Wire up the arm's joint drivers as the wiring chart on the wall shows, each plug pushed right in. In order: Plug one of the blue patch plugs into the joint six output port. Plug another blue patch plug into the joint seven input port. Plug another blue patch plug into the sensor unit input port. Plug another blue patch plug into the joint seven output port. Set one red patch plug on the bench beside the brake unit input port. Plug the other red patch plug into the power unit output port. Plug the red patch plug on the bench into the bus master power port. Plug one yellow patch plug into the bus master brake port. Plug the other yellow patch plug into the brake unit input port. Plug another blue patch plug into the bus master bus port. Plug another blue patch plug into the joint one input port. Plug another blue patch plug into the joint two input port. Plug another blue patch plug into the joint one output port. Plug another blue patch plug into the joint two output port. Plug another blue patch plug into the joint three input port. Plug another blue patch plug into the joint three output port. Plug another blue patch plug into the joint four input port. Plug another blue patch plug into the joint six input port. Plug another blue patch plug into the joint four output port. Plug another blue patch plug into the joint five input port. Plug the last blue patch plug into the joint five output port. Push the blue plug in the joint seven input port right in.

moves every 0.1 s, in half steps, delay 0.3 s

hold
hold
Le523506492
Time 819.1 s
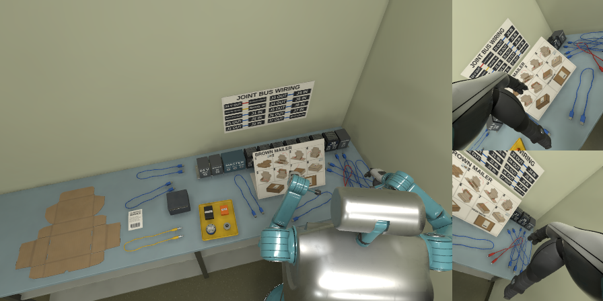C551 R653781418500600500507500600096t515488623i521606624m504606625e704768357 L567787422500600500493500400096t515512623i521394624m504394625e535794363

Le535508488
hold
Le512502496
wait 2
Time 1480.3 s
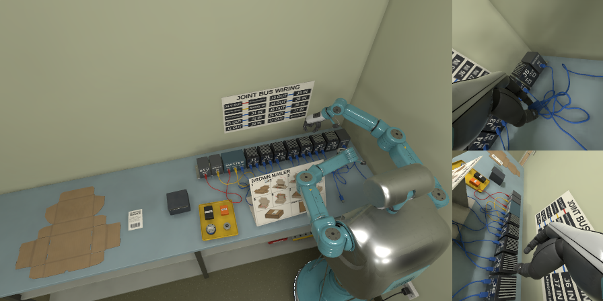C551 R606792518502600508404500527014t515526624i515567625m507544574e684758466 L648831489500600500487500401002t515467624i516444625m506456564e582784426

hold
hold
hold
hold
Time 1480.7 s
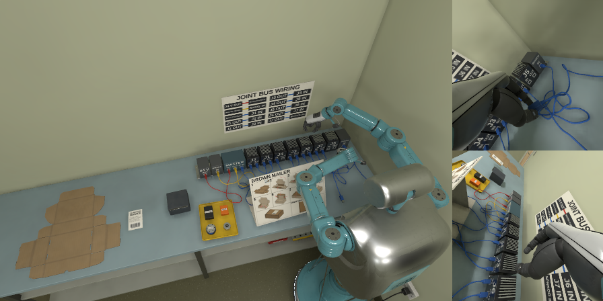C551 R606792518502600508404500527014t515526624i515567625m507544574e684758466 L649831489500600500487500401002t515467624i516444625m506456564e582784426

B501506492
B502518475
B504530459
B506537450
B506536452
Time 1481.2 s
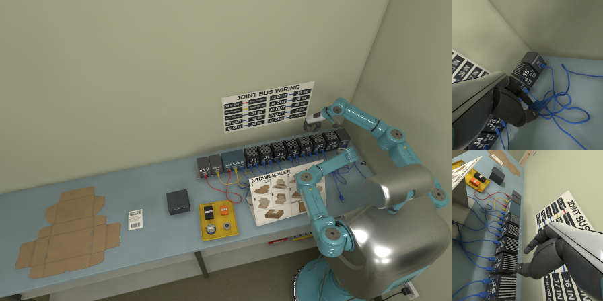C551 R607792518502600508404500528014t515526624i515567625m507544574e684758466 L649831489499600500486500401002t515467624i516444625m506456564e582784427

B504527463
B502514480
B500508488
B499514479
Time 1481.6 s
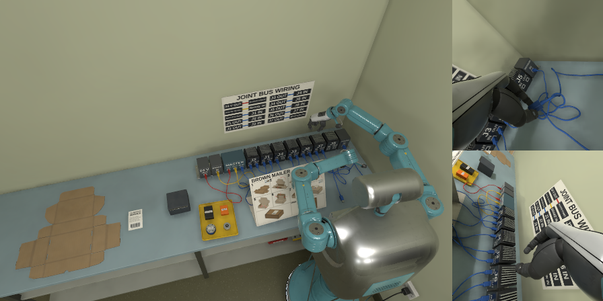C551 R614792520503600508409500541014t515526624i515567625m507544574e683758458 L652831485500600500472500404002t515467624i516444625m506456564e577784433

B498526462
B499535451
B499537450
B499531458
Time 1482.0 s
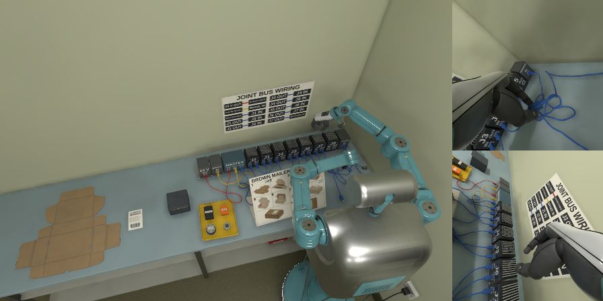C551 R619793520504600507411500547014t515526624i515567625m507544574e683758453 L654832483499600500466500406002t515467624i516444625m506456564e576784436

B499518474
hold
hold
hold
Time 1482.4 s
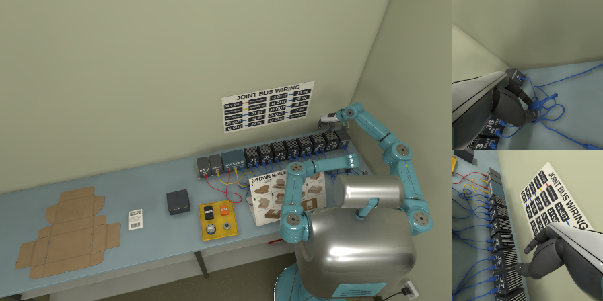C551 R627792517505600507419500559014t515526624i515567625m507544574e682758442 L656831476500600500453500412002t515467624i516444625m506456564e573784440

hold
hold
hold
hold
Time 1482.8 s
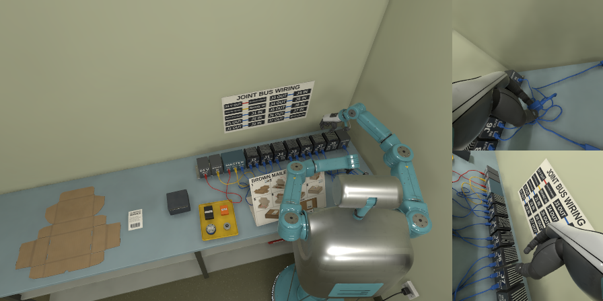C551 R629792517505600507420500560014t515526624i515567625m507544574e682758441 L658831475499600500452500412002t515467624i516444625m506456564e573784441

Lt503482494m500499499
hold
hold
hold
